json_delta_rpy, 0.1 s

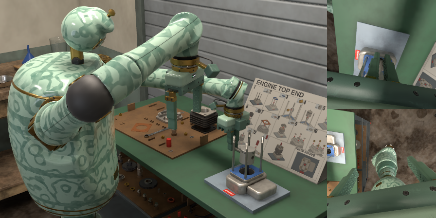R 400 -231 417, 0 0 -100, -44 -90 0, 110. L 538 152 139, 0 0 -100, 75 66 0, 11. Base. Camera 470 -1203 833, -12 92 -38, 99 12 -3

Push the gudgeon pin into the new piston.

{"left": {"position": {"x": 1.1, "y": -1.4, "z": 0.2}, "grip": 0.00}}
